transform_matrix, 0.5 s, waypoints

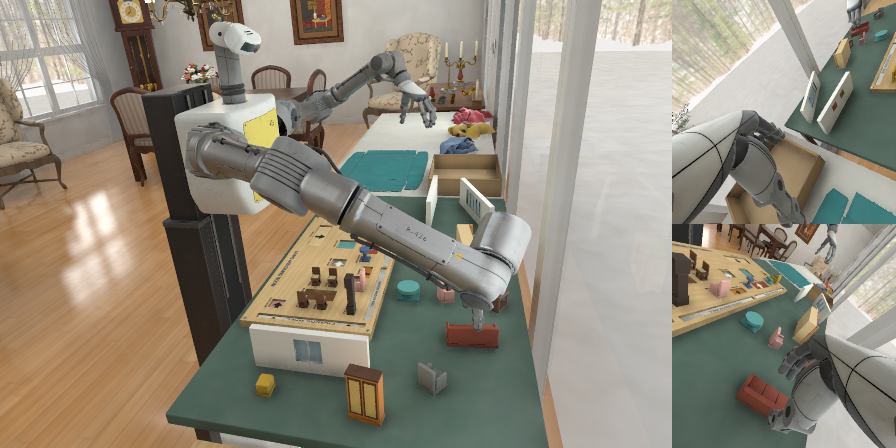R 677 -371 69, 0 0 -100, -11 99 0, 54, tips 13 16 134, 25 85 135, 7 85 136, -11 44 71. L 473 540 236, 0 0 -100, -87 50 0, 104, tips 9 10 133, 25 -112 135, 7 -113 135, -11 -113 131. Base. Camera 645 -1125 596, -26 87 -41, 96 25 -8
right matrix: -0.994 -0.109 -0.001 0.677 -0.109 0.994 0.001 -0.371 0.001 0.001 -1.000 0.069; gripper: 0.054; thumb: 0.013 0.016 0.134; index: 0.025 0.085 0.135; middle: 0.007 0.085 0.136; ring: -0.011 0.044 0.071
left matrix: -0.497 -0.868 0.000 0.473 -0.868 0.497 0.002 0.540 -0.002 0.001 -1.000 0.236; gripper: 0.104; thumb: 0.009 0.010 0.133; index: 0.025 -0.112 0.135; middle: 0.007 -0.113 0.135; ring: -0.011 -0.113 0.131
base: 0.000 0.000 0.000

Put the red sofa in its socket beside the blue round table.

right matrix: -0.994 -0.110 0.001 0.677 -0.110 0.994 -0.003 -0.371 -0.001 -0.003 -1.000 0.025; thumb: 0.013 0.015 0.134; index: 0.025 0.086 0.135
left matrix: -0.497 -0.868 0.000 0.473 -0.868 0.497 0.002 0.540 -0.001 0.001 -1.000 0.236
